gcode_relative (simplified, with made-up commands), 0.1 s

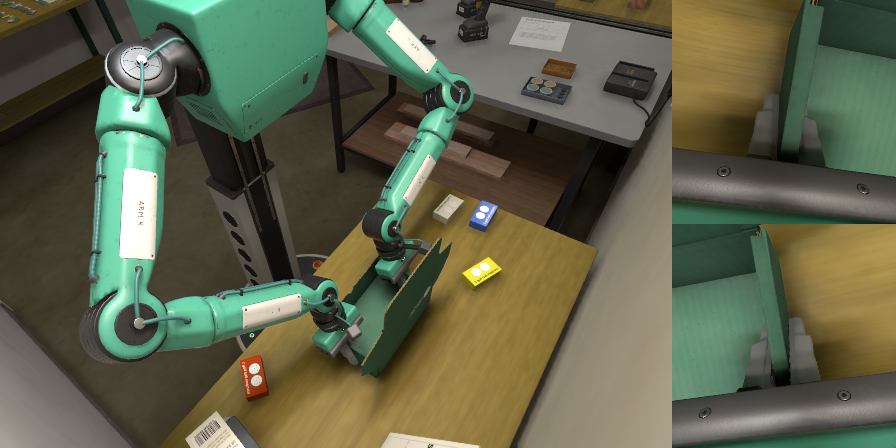R 481 -239 896, 43 0 -90, 1 -100 0, 9. L 479 -4 882, 40 0 -92, 1 -100 0, 9. Base. Camera 758 -548 1843, -45 48 -76, 79 61 -8

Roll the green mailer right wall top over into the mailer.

T1 G91 G1 X0.5 Y0.3 Z-4.4 A-0.2 B0.2 C0.0 S7.2
T2 G91 G1 X0.0 Y0.0 Z0.0 A0.0 B0.0 C0.0 S0.0
